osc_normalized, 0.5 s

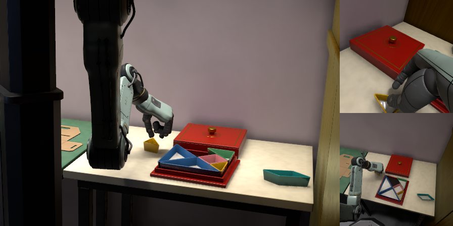R 447 368 61, 13 33 -93, 86 -51 -6, 5, tips 19 38 149, 21 73 150, 8 52 89, -13 48 80. Base. Camera -432 -1163 609, 50 83 -26, 86 -51 4

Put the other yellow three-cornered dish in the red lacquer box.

[0.003, -0.001, -0.187, 0.000, 0.000, 0.000, 1.00, 0.001, 0.051, 0.001, 0.009, -0.056, 0.001, 0.000, 0.000, 0.000, 0.000, 0.000, 0.000, 0.000, 0.000, 0.000]
